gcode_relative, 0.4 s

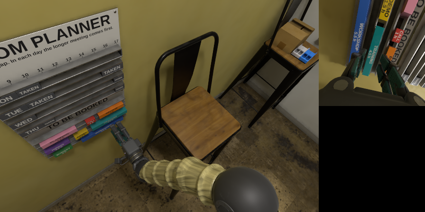R 976 60 818, 95 31 0, 0 0 100, 40. Base. Camera 574 82 1633, 48 -26 -84, -32 -94 11

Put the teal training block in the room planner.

G91 G1 X33.0 Y12.8 Z1.2 A-0.4 B0.3 C0.5 S40.4
